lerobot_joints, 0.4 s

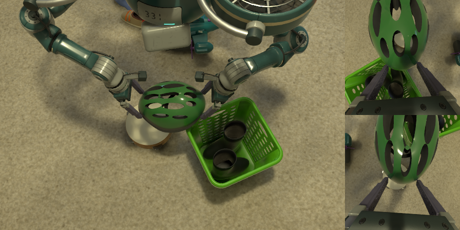R joints 85 36 -109 111 -94 55 -27, 283 -57 317, -5 29 -95, 98 19 0, 80. L joints 6 50 -21 132 -116 89 -32, 242 154 317, 6 -37 -93, -98 -19 1, 80. Torso joints 17. Camera 726 217 1344, -38 -14 -92, -23 97 -5
{"right_j1.pos": 85.4, "right_j2.pos": 36.2, "right_j3.pos": -109.4, "right_j4.pos": 111.3, "right_j5.pos": -93.9, "right_j6.pos": 55.2, "right_j7.pos": -26.8, "right_grip.pos": 100, "left_j1.pos": 5.7, "left_j2.pos": 50.0, "left_j3.pos": -20.6, "left_j4.pos": 131.5, "left_j5.pos": -116.2, "left_j6.pos": 89.0, "left_j7.pos": -31.9, "left_grip.pos": 100, "t1.pos": 16.9}

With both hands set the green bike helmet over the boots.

{"right_j1.pos": 81.0, "right_j2.pos": 25.4, "right_j3.pos": -104.7, "right_j4.pos": 102.8, "right_j5.pos": -94.8, "right_j6.pos": 49.0, "right_j7.pos": -17.2, "right_grip.pos": 100, "left_j1.pos": 15.0, "left_j2.pos": 54.9, "left_j3.pos": -19.1, "left_j4.pos": 114.8, "left_j5.pos": -105.8, "left_j6.pos": 91.3, "left_j7.pos": -52.8, "left_grip.pos": 100, "t1.pos": 17.0}
